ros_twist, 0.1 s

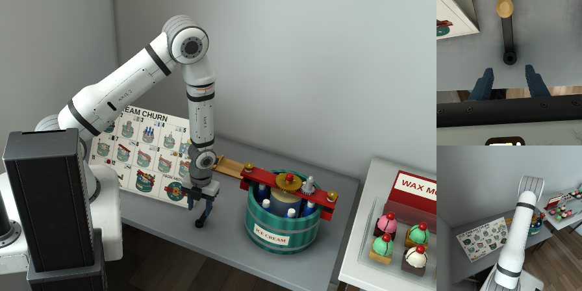R 128 -377 817, 0 0 -100, -56 -83 0, 50. Base. Camera -898 -158 1852, 78 -20 -59, -21 -98 6

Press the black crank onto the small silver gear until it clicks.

twist: {linear: {x: 0.000, y: 0.000, z: -0.013}, angular: {x: 0.00, y: 0.00, z: 0.00}}
gripper: {position: 0.050}
cmd_vel: {linear: {x: 0.000, y: 0.000}, angular: {z: 0.00}}
